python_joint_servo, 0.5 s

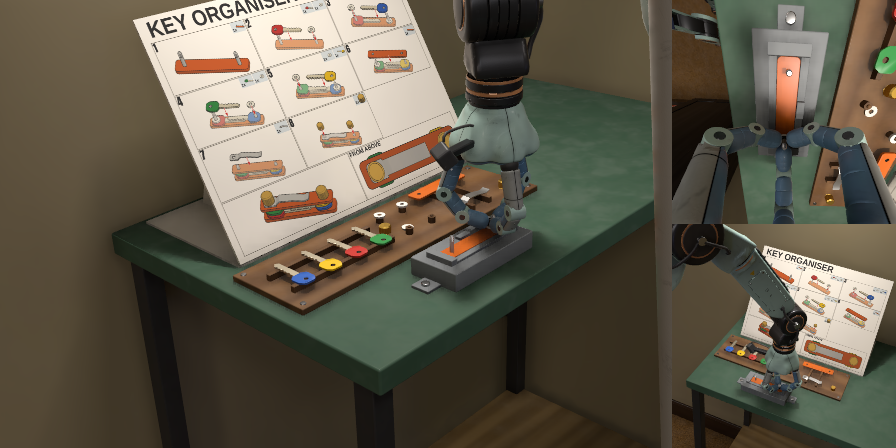R joints 34 38 100 6 36 -12, 412 -292 29, 0 0 -100, 89 -46 1, 8, tips 0 -12 132, 11 6 132, -11 6 132. Torso joints 292. Base. Camera -171 484 495, 67 -61 -43, -70 -71 -6
arm.servo_j([0.596, 0.657, 1.747, 0.110, 0.637, -0.204])
arm.gripper.move(0.008)
arm.move_thumb(0.000, -0.012, 0.132)
arm.move_index(0.011, 0.006, 0.132)
arm.move_middle(-0.011, 0.006, 0.132)
torso.move(0.292)
base.move(0.000, 0.000, 0.000)

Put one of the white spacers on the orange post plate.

arm.gripper.move(0.014)
arm.move_thumb(0.000, -0.016, 0.133)
arm.move_index(0.014, 0.008, 0.133)
arm.move_middle(-0.014, 0.008, 0.133)
